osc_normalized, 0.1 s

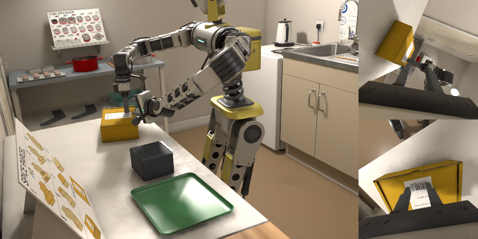R 441 -71 950, 1 0 -100, 12 99 0, 40. L 432 105 1009, 37 -91 -19, 21 -12 97, 40. Base. Camera 612 1445 1434, -24 -91 -34, -96 28 -6

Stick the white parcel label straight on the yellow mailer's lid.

[-0.001, 0.001, 0.063, 0.000, 0.000, 0.000, 0.27, 0.000, 0.000, 0.000, 0.000, 0.000, 0.000, 0.27, 0.000, 0.000, 0.000]
